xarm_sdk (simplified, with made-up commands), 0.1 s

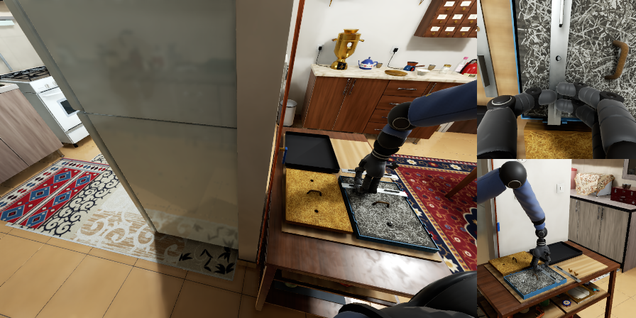R 535 -672 44, 0 1 -100, -91 42 0, 0, tips 0 -11 157, 15 9 159, -15 9 159. Base. Camera 137 -27 655, 75 -16 -64, -22 -98 -1
arm.set_servo_cartesian([534.6, -672.3, 43.7, 179.7, 0.5, -114.6])
arm.set_gripper_position(0)
arm.move_thumb(0.0, -11.4, 157.5)
arm.move_index(15.2, 9.2, 159.2)
arm.move_middle(-15.2, 9.3, 159.1)
base.move(0.0, 0.0, 0.0)

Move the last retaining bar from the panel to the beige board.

arm.set_servo_cartesian([534.6, -672.6, 46.4, 179.7, 0.4, -114.6])
arm.move_thumb(0.0, 0.6, 149.7)
arm.move_index(15.2, -0.9, 153.3)
arm.move_middle(-15.2, -0.9, 153.3)
base.move(0.1, 0.0, 0.0)
